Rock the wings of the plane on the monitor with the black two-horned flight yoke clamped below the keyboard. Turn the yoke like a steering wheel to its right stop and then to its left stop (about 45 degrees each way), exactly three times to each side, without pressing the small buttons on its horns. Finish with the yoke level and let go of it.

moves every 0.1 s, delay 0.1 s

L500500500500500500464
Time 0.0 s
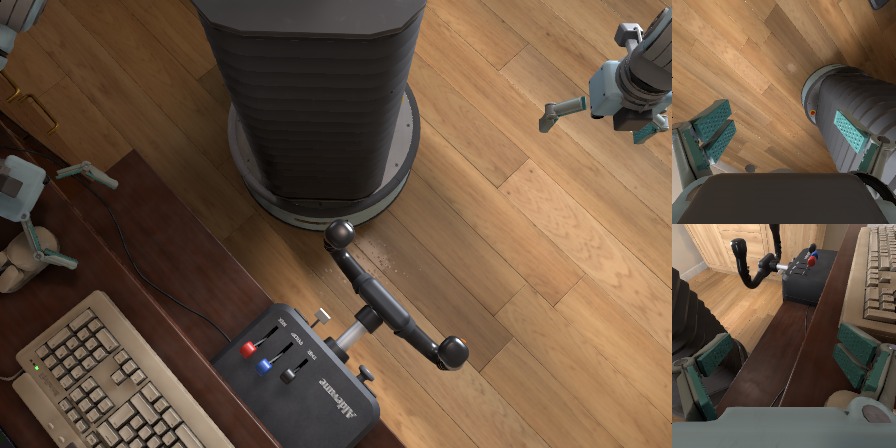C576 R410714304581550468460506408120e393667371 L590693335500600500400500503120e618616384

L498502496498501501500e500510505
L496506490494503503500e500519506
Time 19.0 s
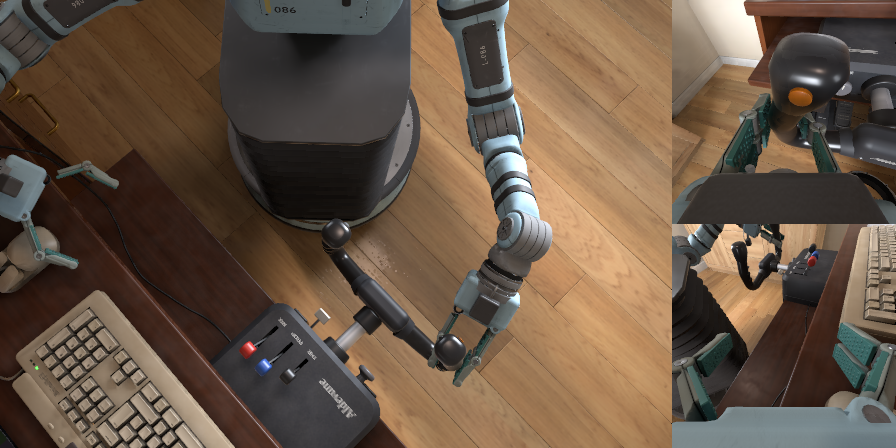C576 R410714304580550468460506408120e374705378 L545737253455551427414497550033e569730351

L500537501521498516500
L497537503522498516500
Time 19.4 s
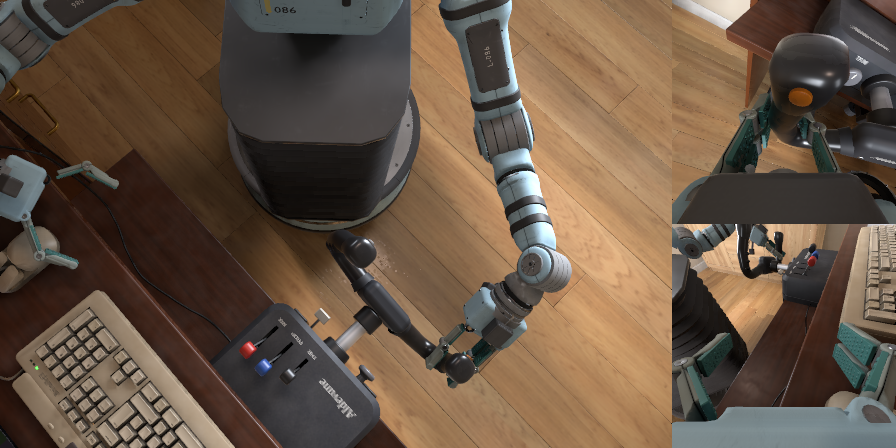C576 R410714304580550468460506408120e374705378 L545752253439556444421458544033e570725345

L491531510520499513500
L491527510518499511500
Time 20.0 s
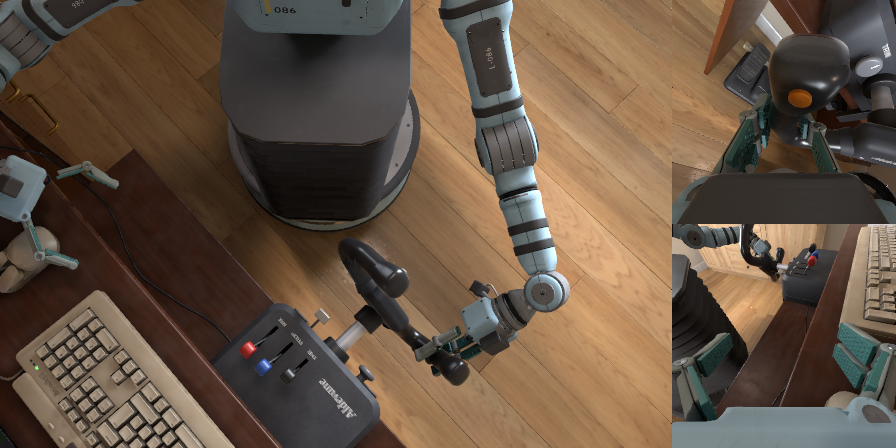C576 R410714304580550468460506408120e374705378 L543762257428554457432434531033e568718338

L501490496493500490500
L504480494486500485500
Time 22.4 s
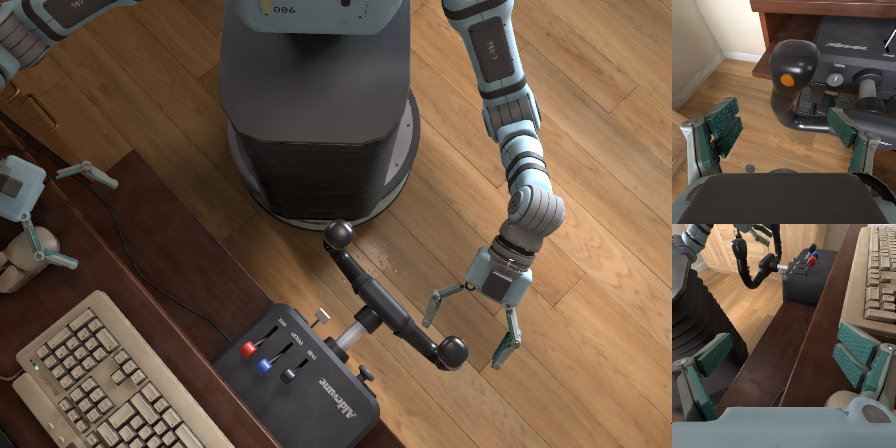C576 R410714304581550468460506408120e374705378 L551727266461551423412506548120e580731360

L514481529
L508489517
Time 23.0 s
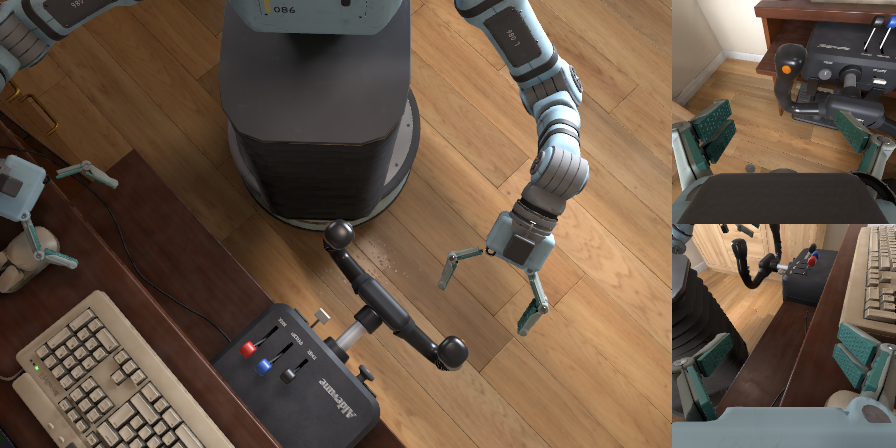C576 R410714304581550468460506408120e374705378 L555722274461551424413506549120e591726366

hold
hold
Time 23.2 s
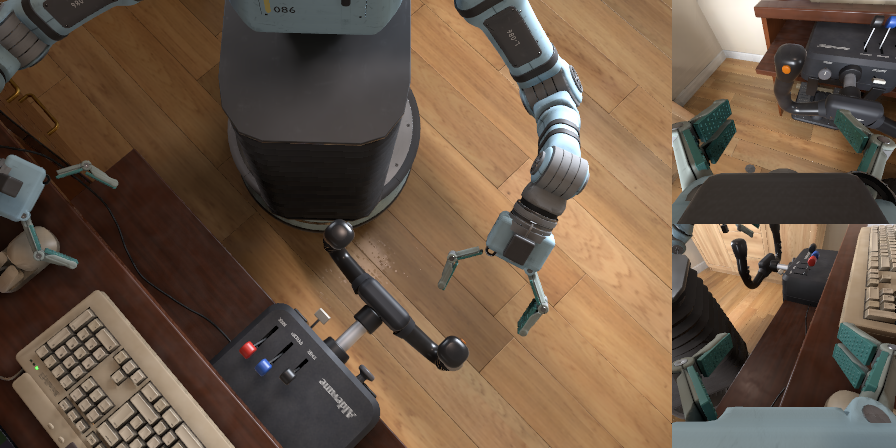C576 R410714304581550468460506408120e374705378 L555722274460551424413506549120e591726366

hold
hold
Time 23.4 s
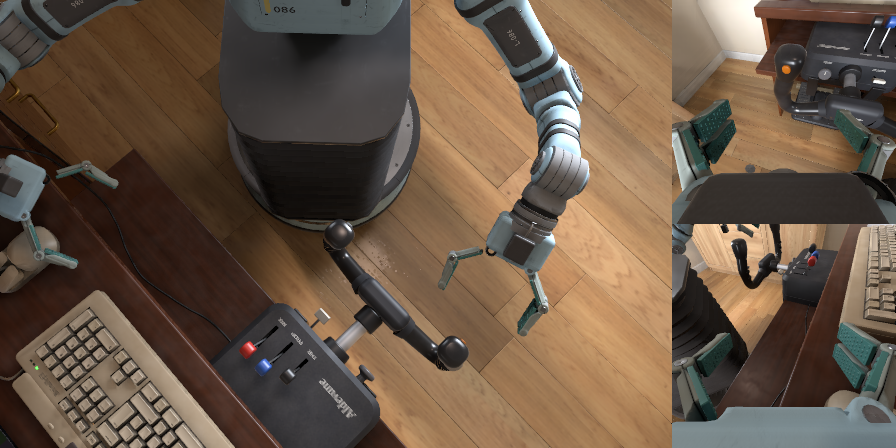C576 R410714304581550468460506408120e374705378 L555722274460551424413506549120e591726366

hold
hold
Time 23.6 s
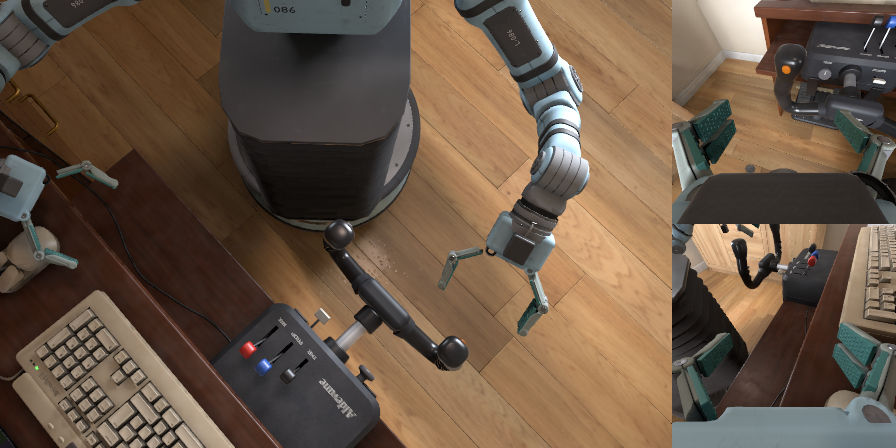C576 R410714304581550468460506408120e374705378 L555722274460551424413506549120e591726366

hold
hold
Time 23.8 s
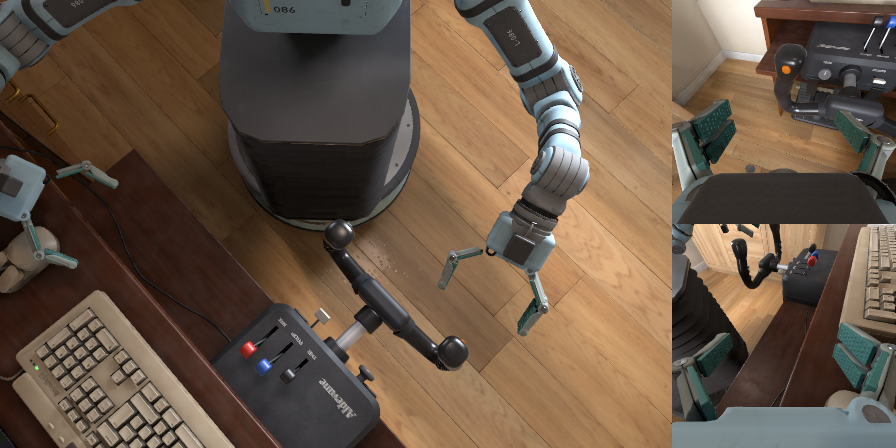C576 R410714304581550468460506408120e374705378 L555722274460551424413506549120e591726366

hold
hold
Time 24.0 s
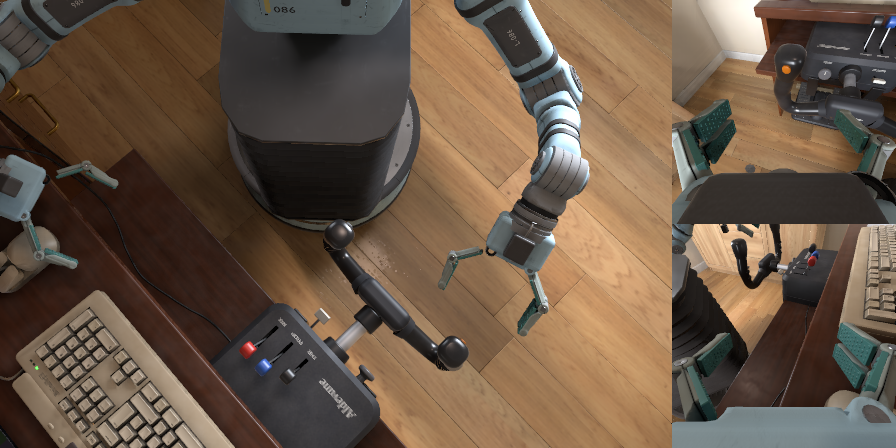C576 R410714304581550468460506408120e374705378 L555722274460551424413506549120e591726366

hold
hold
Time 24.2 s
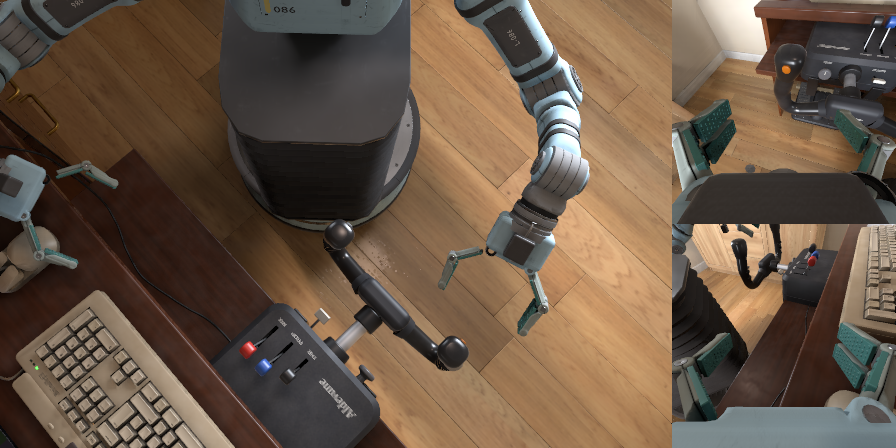C576 R410714304581550468460506408120e374705378 L555722274460551424413506549120e591726366

done
